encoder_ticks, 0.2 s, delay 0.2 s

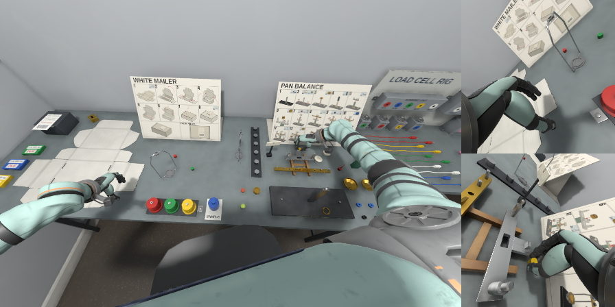R joints 28 54 -25 46 122 -66 -60, 476 -490 16, 0 0 -100, 73 69 0, 8, tips 12 26 104, 18 46 106, 3 48 105. L joints 19 74 -43 120 47 -58 72, 410 316 103, 0 0 -100, -100 10 0, 53, tips 12 -6 105, 18 -72 105, 3 -72 105. Torso joints 316. Base. Head -14 52. Camera 94 -19 655, 56 -15 -82, -24 -97 1
2363,2665,1760,2572,3437,1294,1367,8,12,26,104,18,46,106,3,48,105,2266,2894,1560,3412,2585,1388,2867,53,12,-6,105,18,-72,105,3,-72,105,316,0,0,2048,1887,2635

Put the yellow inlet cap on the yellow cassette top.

2314,2773,1767,2776,3436,1294,1511,0,13,33,103,17,41,104,3,46,104,2265,2894,1561,3412,2585,1388,2867,53,12,-6,105,18,-72,106,3,-73,105,316,0,0,2048,1889,2635
